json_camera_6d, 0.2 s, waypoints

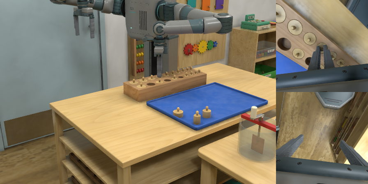R -328 -353 2119, 1 93 36, 76 22 -62, 128. L 120 -99 1921, 2 93 35, 15 -35 92, 11. Base. Camera 1432, -1 -94 -35
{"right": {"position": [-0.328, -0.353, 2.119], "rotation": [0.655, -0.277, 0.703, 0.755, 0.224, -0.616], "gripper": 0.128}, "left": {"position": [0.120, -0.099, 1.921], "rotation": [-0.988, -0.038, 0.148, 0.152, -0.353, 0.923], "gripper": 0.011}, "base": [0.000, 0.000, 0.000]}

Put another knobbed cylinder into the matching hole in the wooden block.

{"right": {"position": [-0.329, -0.352, 2.119], "rotation": [0.655, -0.276, 0.703, 0.755, 0.223, -0.617], "gripper": 0.128}, "left": {"position": [0.120, -0.098, 1.921], "rotation": [-0.987, -0.048, 0.152, 0.159, -0.351, 0.923], "gripper": 0.021}, "base": [0.001, 0.000, 0.000]}
